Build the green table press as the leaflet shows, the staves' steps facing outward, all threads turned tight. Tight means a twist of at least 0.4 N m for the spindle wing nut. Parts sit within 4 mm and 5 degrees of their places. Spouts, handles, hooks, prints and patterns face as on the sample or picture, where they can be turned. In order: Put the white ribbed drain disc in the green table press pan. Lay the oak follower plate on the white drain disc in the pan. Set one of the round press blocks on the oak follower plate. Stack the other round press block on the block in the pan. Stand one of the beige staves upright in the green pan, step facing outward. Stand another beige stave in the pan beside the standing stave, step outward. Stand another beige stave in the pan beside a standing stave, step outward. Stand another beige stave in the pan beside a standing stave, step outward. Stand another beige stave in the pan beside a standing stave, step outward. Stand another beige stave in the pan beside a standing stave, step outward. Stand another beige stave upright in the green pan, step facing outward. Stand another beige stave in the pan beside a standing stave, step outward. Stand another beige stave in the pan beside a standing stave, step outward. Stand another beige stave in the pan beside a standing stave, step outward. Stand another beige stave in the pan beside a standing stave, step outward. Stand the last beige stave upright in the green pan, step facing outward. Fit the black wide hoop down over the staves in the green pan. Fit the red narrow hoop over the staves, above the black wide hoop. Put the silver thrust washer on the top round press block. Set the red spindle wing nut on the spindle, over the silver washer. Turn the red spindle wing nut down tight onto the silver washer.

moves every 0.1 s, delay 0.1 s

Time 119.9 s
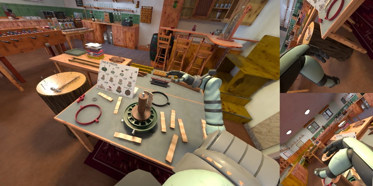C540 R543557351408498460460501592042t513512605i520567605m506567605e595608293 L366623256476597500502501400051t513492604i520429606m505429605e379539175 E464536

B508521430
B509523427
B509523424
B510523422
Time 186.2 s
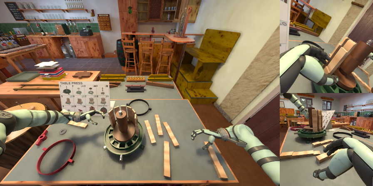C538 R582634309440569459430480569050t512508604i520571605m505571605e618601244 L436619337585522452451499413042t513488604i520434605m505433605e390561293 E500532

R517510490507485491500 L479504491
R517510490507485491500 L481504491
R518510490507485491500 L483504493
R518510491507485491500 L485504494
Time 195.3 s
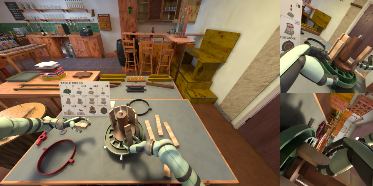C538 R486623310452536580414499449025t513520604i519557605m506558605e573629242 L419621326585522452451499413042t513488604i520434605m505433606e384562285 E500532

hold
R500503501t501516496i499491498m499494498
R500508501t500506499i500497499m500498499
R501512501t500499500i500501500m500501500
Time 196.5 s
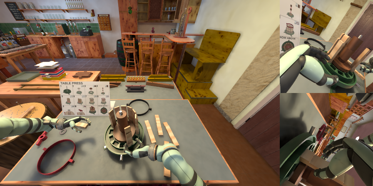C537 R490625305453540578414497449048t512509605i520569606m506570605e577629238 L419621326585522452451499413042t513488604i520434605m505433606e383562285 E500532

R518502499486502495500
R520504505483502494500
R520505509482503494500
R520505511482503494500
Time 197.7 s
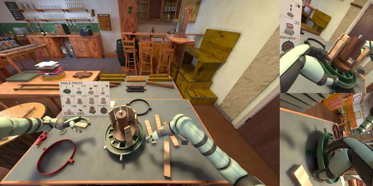C538 R519632316480594528406491466051t512507605i520571606m506571605e594614264 L419621326585522452451499413042t513488604i520434605m505433606e383562285 E500532

R529510519483502493500e512482514
R530511519483503493500
R532512519483503493500
R532513519483503493500
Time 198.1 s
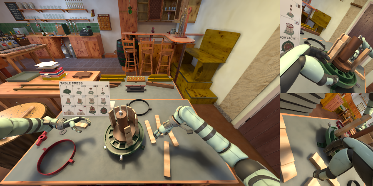C538 R533637323491600503404492472051t512507605i520571606m506571605e598606274 L419621326585522452451499413042t513488604i520434605m505433606e383562285 E500532

R531514518483503492500
R530515518484503492500
R527515517485502493500
R521513514488502494500
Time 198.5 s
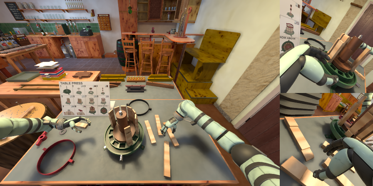C538 R547642329501597477403496478051t512507605i520571606m506571605e597598283 L419621326585522452451499413042t513488604i520434605m505433606e383562284 E500532

R515510511492502495500
R510508508495501496500
R505505505
hold
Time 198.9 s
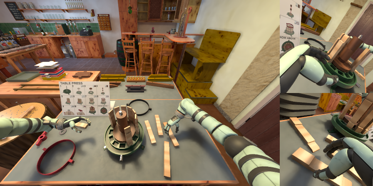C538 R553645331507594466402500480051t512507605i520571606m506571605e592594289 L419621326585522452451499413042t513488604i520434605m505433606e383562284 E500532

R501503503500500500500
hold
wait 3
R500503504
hold
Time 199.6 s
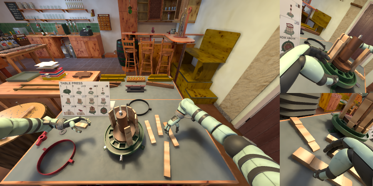C538 R553645332507594466402500480051t512507605i520571606m506571605e592594290 L419621326585522452451499413042t513488604i520434605m505433606e383562284 E500532

hold
hold
R501510503499500500500t500505500i500496500m500495500
R501518502
R501519503t500505500i500496500
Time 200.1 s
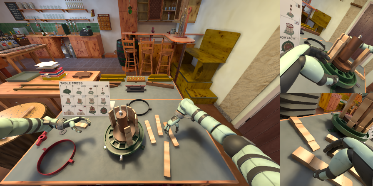C538 R553647332507594465402500480050t512508605i520570606m506570605e591594290 L419621326585522452451499413042t513488604i520434605m505433606e383562284 E500532

R501517504t500505500i500495500m500495500
R501512504t500504500i500495500m500495500
R501507503t500504500i500495500
R501504503t500504500i500494500m500495500
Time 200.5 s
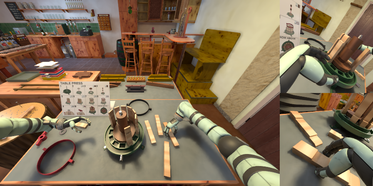C538 R553653332507593465402500480037t513514605i520564606m506564605e588596290 L419621326585522452451499413042t513488604i520434605m505433606e383562284 E500532

Rt500504500i500494500
Rt500504500i500494500m500496500
Rt500504500i500494500m500496501
Rt500499500i500499500m500496501
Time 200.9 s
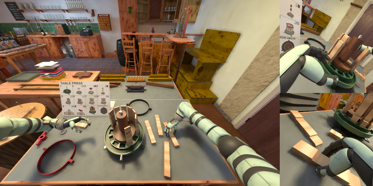C538 R553653332507593465402500480029t513517605i520558606m506560605e588596290 L419621326585522452451499413042t513488604i520434605m505433606e383562285 E500532

Rm499495500
R502505503i500500499m499494499
Rt500501500m499496500
Rt501511498i500494499m500496499 L500502503
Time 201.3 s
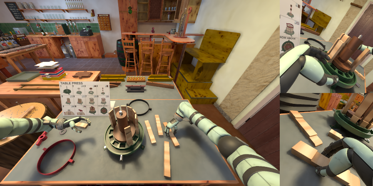C538 R553653332507594465402499480029t512516605i520557606m506557605e588596290 L419621326585522452451499413042t513488604i520434605m505433606e383562285 E500532

R502503504t502519496i499490498m500494498
R502499505500499499500t502525493i499488497m499490496
R500494504501499500500t501520495i499490497m499491497
R497489503502499501500t501516496i499491497m499493497
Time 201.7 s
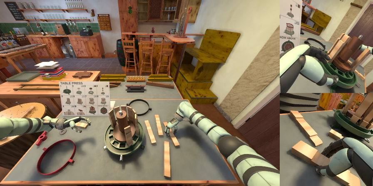C538 R553652332508593465402500479025t513518605i520556606m506556605e588596290 L419621326585522452451499413042t513488604i520434605m505433606e383562284 E500532

R494485501504498503500
R490484500507497505500t502518495i498491497m500492497
R486484500510496507500t503521494i498490497m500491496
R483485499512494509500t503523493i498489497m500490496
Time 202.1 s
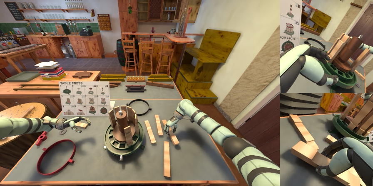C538 R550645331505596472403498476025t512518605i520555605m505556605e593595288 L419621326585522452451499413042t513488604i520434605m505433606e383562284 E500532

R481486498514493510500
R481486496514494510500
R482486496514494510500
R482487496514493510500e507514481
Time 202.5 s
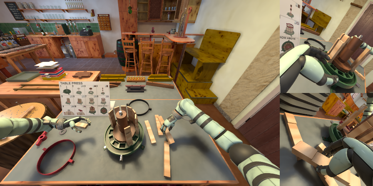C538 R541638330493599493407491465024t513519604i520556605m506556605e596599283 L419621326585522452451499413042t513488604i520434605m505433606e383562284 E500532

R482487495513493510500
R483488495513494510500
R483489494514494510500
R484489494514493509500
